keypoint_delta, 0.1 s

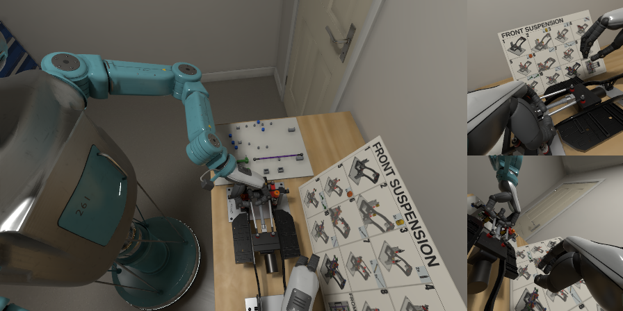R 127 587 79, 36 82 43, 32 -55 78, 12, tips 15 33 124, 21 60 125, 4 60 125. L 18 638 250, 5 89 -45, -99 -1 -13, 3, tips 18 -34 106, 18 -60 108, 7 -43 70. Base. Camera 732, -5 83 55, 100 6 0

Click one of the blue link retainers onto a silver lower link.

R500500500501498504499503497t500500499i500500500m500500500 L500494500504500501496500499t500500500i500500500m500500501 B500500500
